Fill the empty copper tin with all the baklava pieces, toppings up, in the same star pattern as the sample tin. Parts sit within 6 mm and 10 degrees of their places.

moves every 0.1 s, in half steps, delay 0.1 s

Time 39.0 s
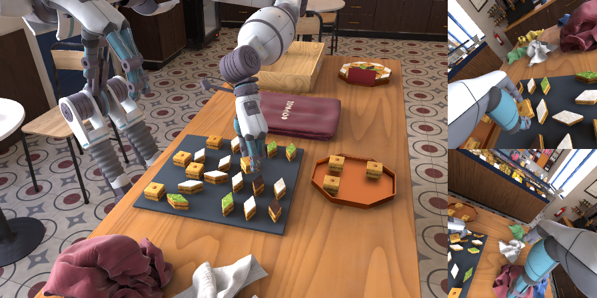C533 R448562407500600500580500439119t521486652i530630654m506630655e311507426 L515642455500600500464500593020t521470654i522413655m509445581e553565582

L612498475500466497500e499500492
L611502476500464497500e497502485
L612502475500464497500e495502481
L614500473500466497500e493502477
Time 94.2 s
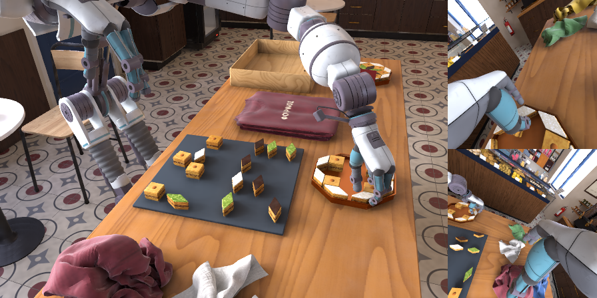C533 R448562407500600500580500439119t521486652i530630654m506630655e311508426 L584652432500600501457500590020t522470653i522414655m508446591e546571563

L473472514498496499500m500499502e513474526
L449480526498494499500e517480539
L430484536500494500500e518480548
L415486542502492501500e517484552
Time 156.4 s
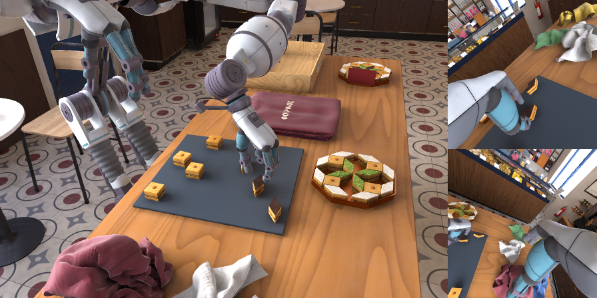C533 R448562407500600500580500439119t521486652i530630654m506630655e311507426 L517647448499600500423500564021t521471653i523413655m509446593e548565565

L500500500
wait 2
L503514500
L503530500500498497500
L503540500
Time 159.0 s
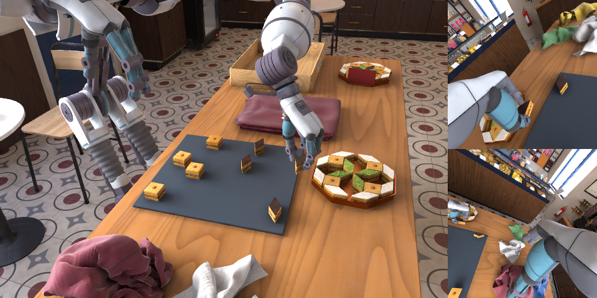C533 R448562407501600500580500439119t521486652i530630654m506630655e311507426 L548642455501600500437500577012t521466653i523421655m509445582e553558583

L606502521500518500500e507490539
L605506523500518500500e505492532
L605504523500518500500
L598510522500518500500
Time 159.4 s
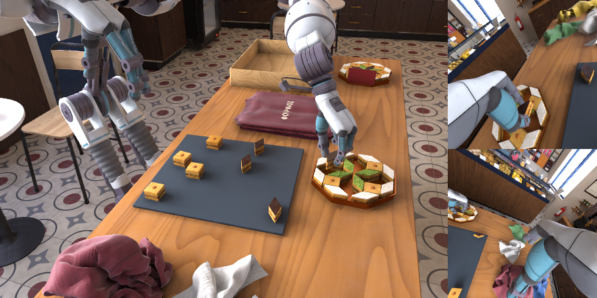C533 R448562407501600500580500439119t521486652i530630654m506630655e311508426 L570643459501600500447500585012t521466653i523421655m509445582e555556591

L589512517499518502500
L568514514500514500500
L548512510500510500500
L526508506500506500500
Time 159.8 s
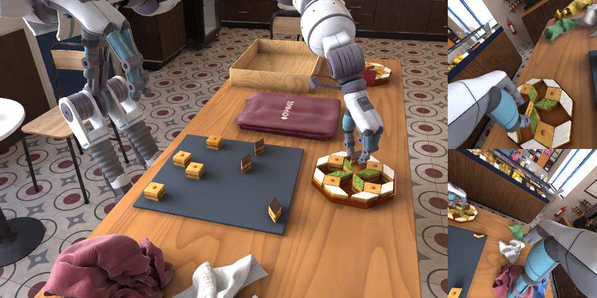C533 R448562407500600500580500439119t521486652i530630654m506630655e311508426 L586645463500600500457500590012t521466653i523421655m509445582e555557593

L515502504
hold
hold
hold
L500502500
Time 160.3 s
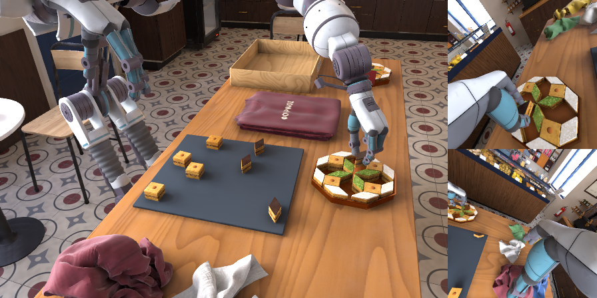C533 R448562407500600500580500439119t521486652i530630654m506630655e311508426 L589646463500600500459500591012t521466653i523421655m509445582e555558593

hold
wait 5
L501502498
L501504498
L501512498e499500494
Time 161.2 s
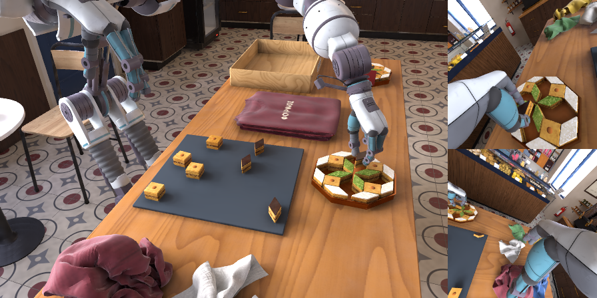C533 R448562407500600500580500439119t521486652i530630654m506630655e311508426 L589646463500600500459500591012t521466653i523421655m509445582e555559593

L500518500e499502494
L500518500
L500514500t501495499i501505499m500499499
L500508500t500498500i500502500m500500499
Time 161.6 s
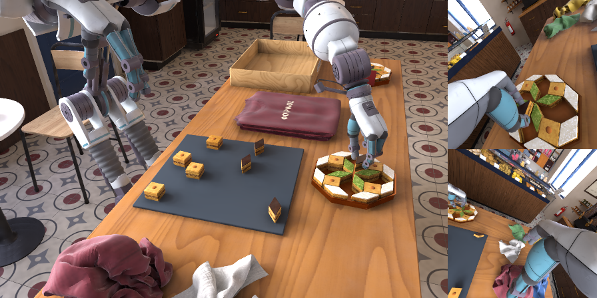C533 R448562407500600500580500439119t521486652i530630654m506630655e311508426 L589649463500600500458500591012t521466653i523421655m509445582e555559592

Lt500501500i500499500m500501500
Lm500501501
Lt500501500i500499500
Lt500501500i500499500
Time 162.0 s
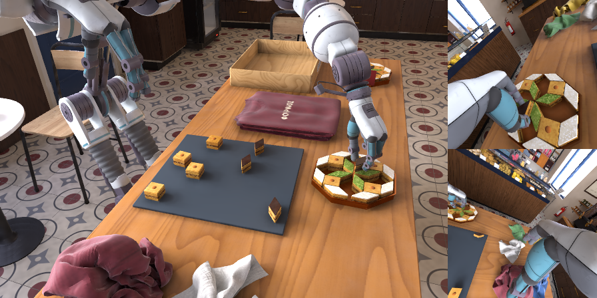C533 R448562407500600500580500439119t521486652i530630654m506630655e311508426 L589650463500600500458500591014t521467654i523420655m509446581e555560592

Lt500503500i499497500
Lt500504500i499496500
Lt500502500i499496500m500500505
Lm500500506
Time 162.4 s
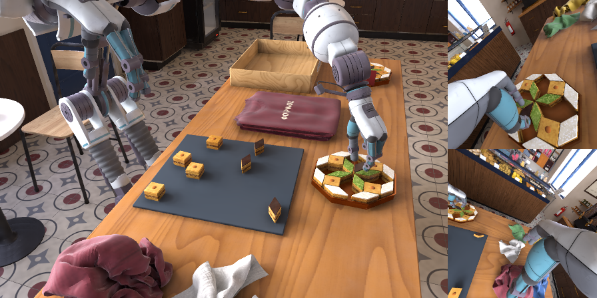C533 R448562407500600500580500439119t521486652i530630654m506630655e311508426 L589650463500600500458500591018t521470654i523417655m509446582e555560592

Li500499499m500500504
Lm500500503
Lt500499500m500500503
hold
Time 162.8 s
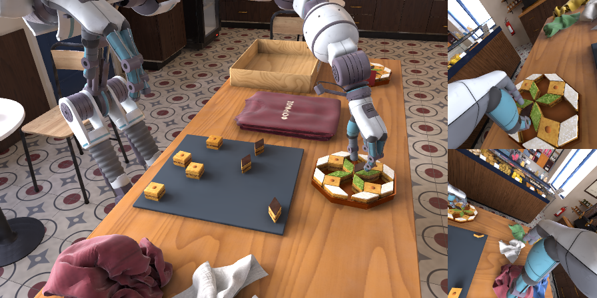C533 R448562407500600500580500439119t521486652i530630654m506630655e311508426 L589650463500600500458500591019t521470654i523415655m509446588e555560592

Lm500500503
Lm500500503
hold
L500498500
L500482500
L500468500500498500500t500497499i500501500
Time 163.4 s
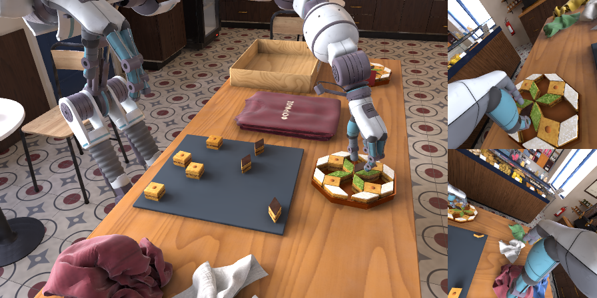C533 R448562407500600500580500439119t521486652i530630654m506630655e311508426 L589650463500600500458500591018t521469654i523415654m509446592e555560592

L500470500498490499500t500494500i500504501
L500486503500480500500i500504500
L500496503500470500500t500496500i501505500e500488500
L502496504500464500500t500495500i501506500
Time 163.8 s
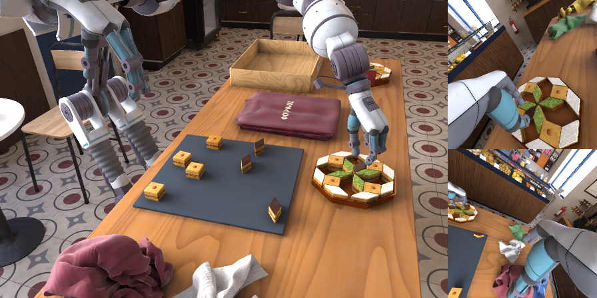C533 R448562407500600500580500439119t521486652i530630654m506630655e311508426 L589645463500600499454501589014t521466653i523416655m509446592e555558593

L501496506501462498500t500495500
L499498507501462498500i500505500
L499498507498460499500t500495500i501506500e499500492
L499498507498460499500t500495500i501506500
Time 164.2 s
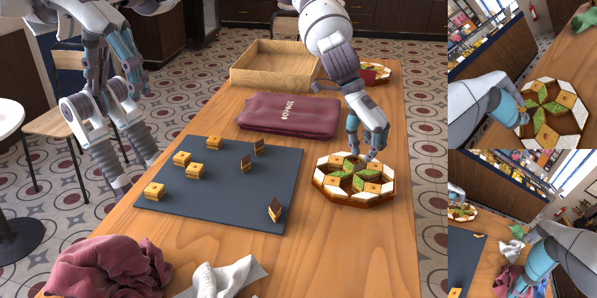C533 R448562407500600500580500439119t521486652i530630654m506630655e311508426 L589644465500600500431500573004t522460653i524423655m509446592e555557592

L499498507500460500500t500495500i501506500
L499500507501462498500t500495500i501506500
L499500507501462498500t500495500i501506500e497500475
L499500507500460500500t499495500i500505500
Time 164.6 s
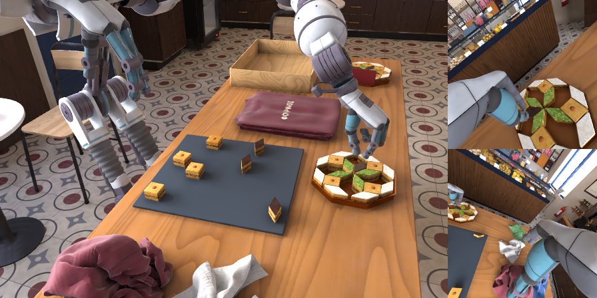C533 R448562407500600500580500439119t521486652i530630654m506630655e311507426 L589644466500600499414500551000t522454654i525430655m509446592e555558590

L501498506500460500500t500498499i500503499
L499502507502460501500t501494498i501507498m500499498
L498500506503462500500t500496499i500502499m500500497e495500468
L499500507501462498500m500500498
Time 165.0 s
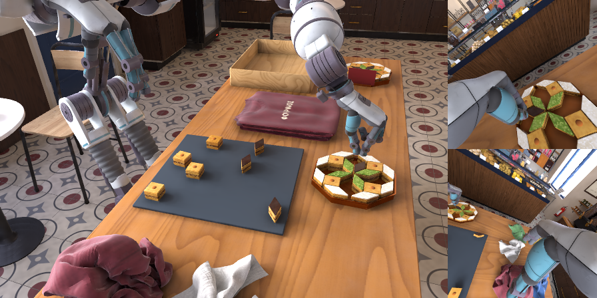C533 R448562407500600500580500439119t521486652i530630654m506630655e311507426 L589644468500600499404500528000t521452654i525435655m509446592e554559586

L499500507501460498500m499500500
L499500507500460500500t500496499i500499500m500500502e492504465
L499500507502460501500i500498500m500500502
L499502507503462500500t500497499m500500502
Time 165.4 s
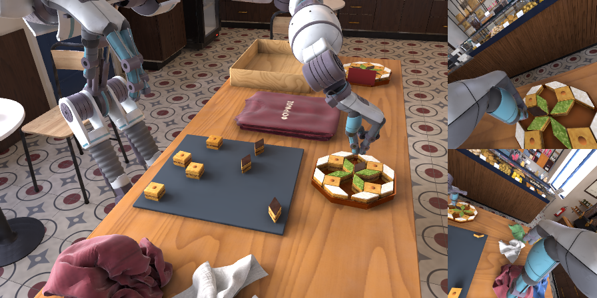C533 R448562407500600500580500439119t521486652i530630654m506630655e311508426 L589644470500600499400500497000t521452654i525436655m508446591e553559580

L499506507503462500500
L499506507500460500500e490508464
L501502506500460500500
L501502506500462500500
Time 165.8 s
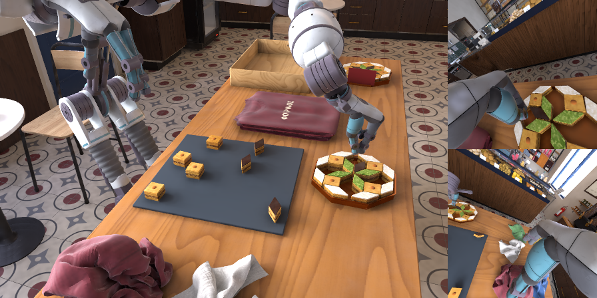C533 R448562407500600500580500439119t521486652i530630654m506630655e311507426 L589645471500600500405500470000t521453654i525436655m508446592e551561573

L499504504503470500500t500497499
L500504503503476500500i500497501
L500502500500486500500
L499502502500492500500i500498500
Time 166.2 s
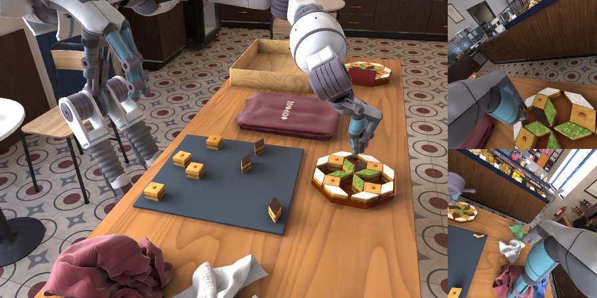C533 R448562407500600500580500439119t521486652i530630654m506630655e311507426 L589645472500600500414500449000t521453654i525436655m508446592e549563567

Lt500495499i500503499m500500499
L500500500t501494498i501505498m500500497
Lt500497499i500499500
Lt500498499i500498500m500500499
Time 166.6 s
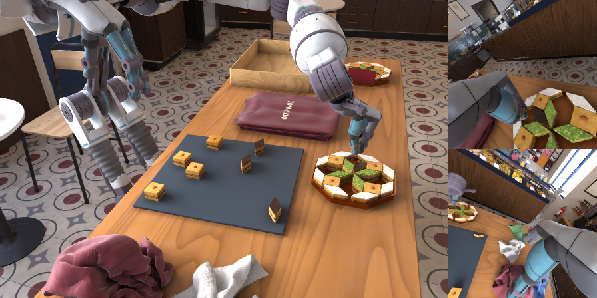C533 R448562407500600500580500439119t521486652i530630654m506630655e311507426 L589645472500600500416500446000t521452654i525436655m508446592e549564567

Lt500497499m500500501
Lm500500502
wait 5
Lt500497499
hold
hold
L496514499500502500500
L494528498
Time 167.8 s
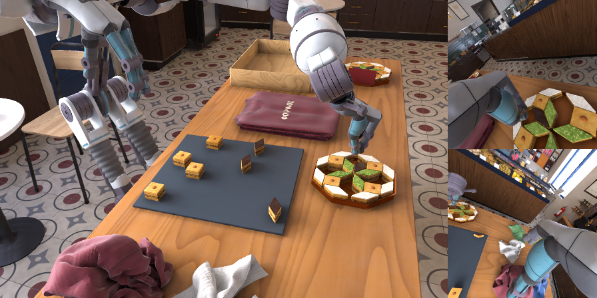C533 R448562407500600500580500439119t521486652i530630654m506630655e311508426 L589645472500600500416500446000t521453653i526437655m508446592e549564566

L494530498
L500518497
L500514500500502500500e500500497
L499516502
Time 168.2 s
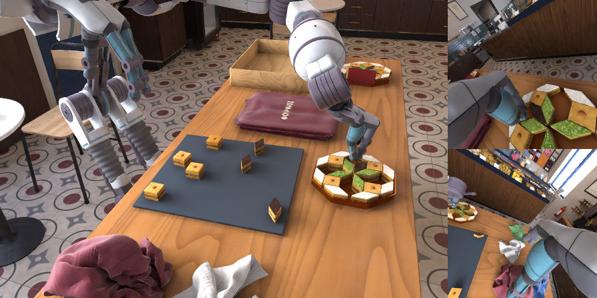C533 R448562407500600500580500439119t521486652i530630654m506630655e311508426 L589650472500600500415500447000t521453653i526437655m508446592e548567566

L500512500
L500508500i500497501
L502504497500502500500m500500499
L502502497500504500500
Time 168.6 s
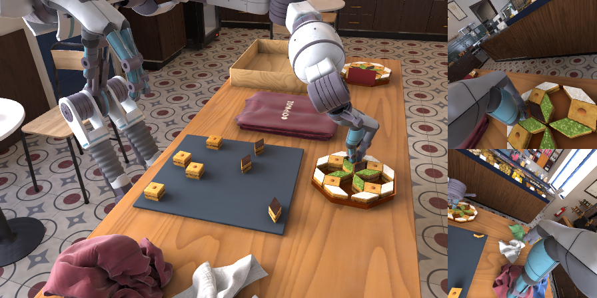C533 R448562407500600500580500439119t521486652i530630654m506630655e311508426 L589653472500600500415500447000t521452653i526435655m508446592e548567565

L504500495500506500500t500496498i500501499m500500498
L505500497500506500500t501494498i501505498m500500496
Lt501494498
L503498500500502500500t500497499i500499500m500500496
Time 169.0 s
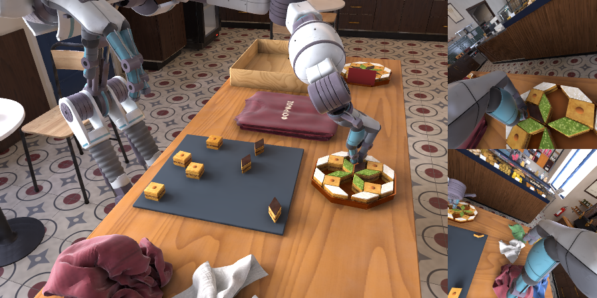C533 R448562407500600500580500439119t521486652i530630654m506630655e311508426 L589653471500600501413500451000t520452653i526437655m508446589e548567565

L500496500i500497500m500500498
L499492502t500497499m500500501
L497486500
L499476502
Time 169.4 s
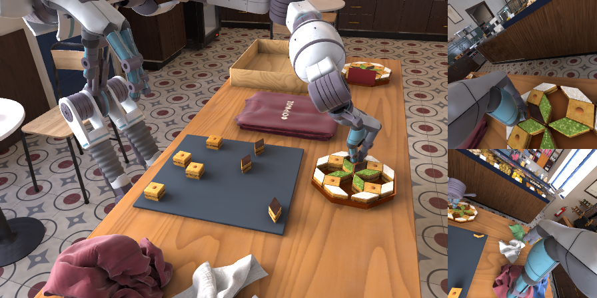C533 R448562407500600500580500439119t521486652i530630654m506630655e311508426 L589652471500600501413500451000t520452653i527437655m508446586e548567566

L500470500
L500472500
L500480500t500497499
L502490501
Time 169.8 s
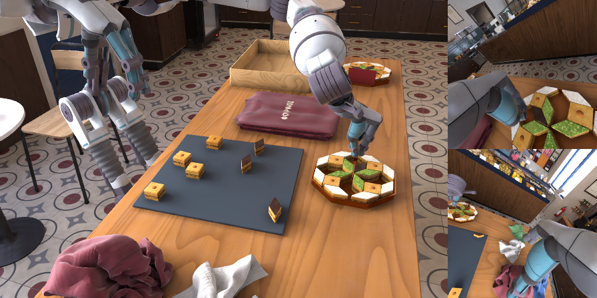C533 R448562407500600500580500439119t521486652i530630654m506630655e311508426 L589646471500600500413500451000t520452653i527437655m508446588e549564567

hold
hold
hold
hold
Li500497500m500500499
hold
Lt500497499
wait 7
Li500497500
Li500497500
L497498500500502500500t500498499i500496501
